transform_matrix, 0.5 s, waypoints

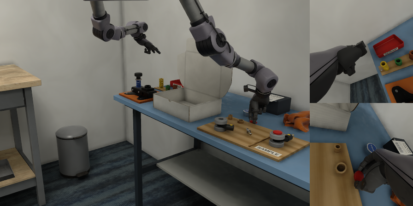R 459 -387 823, -18 -7 -98, 79 59 -19, 28, tips 15 24 124, 22 68 125, 5 68 125, -11 40 66, -27 38 60. L 593 425 1006, 0 0 -100, -100 0 0, 0, tips 55 -91 68, 30 -143 97, 5 -40 64, -20 -145 97, -44 -122 85. Base. Camera -855 -1005 1342, 69 66 -30, 69 -73 -1
right matrix: -0.590 0.786 -0.184 0.459 0.805 0.588 -0.070 -0.387 0.053 -0.190 -0.980 0.823; gripper: 0.028; thumb: 0.015 0.024 0.124; index: 0.022 0.068 0.125; middle: 0.005 0.068 0.125; ring: -0.011 0.040 0.066; little: -0.027 0.038 0.060
left matrix: 0.000 -1.000 0.000 0.593 -1.000 0.000 0.000 0.425 0.000 0.000 -1.000 1.006; gripper: 0.000; thumb: 0.055 -0.091 0.068; index: 0.030 -0.143 0.097; middle: 0.005 -0.040 0.064; ring: -0.020 -0.145 0.097; little: -0.044 -0.122 0.085
base: 0.000 0.000 0.000

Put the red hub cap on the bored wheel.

right matrix: -0.595 0.798 -0.093 0.398 0.803 0.589 -0.090 -0.365 -0.017 -0.128 -0.992 0.868; gripper: 0.012; thumb: 0.016 0.036 0.121; index: 0.022 0.062 0.124; middle: 0.005 0.062 0.123; ring: -0.011 0.040 0.063; little: -0.027 0.038 0.057
left matrix: 0.000 -1.000 0.000 0.593 -1.000 0.000 0.000 0.424 0.000 0.000 -1.000 1.006; index: 0.030 -0.143 0.096; middle: 0.005 -0.041 0.064
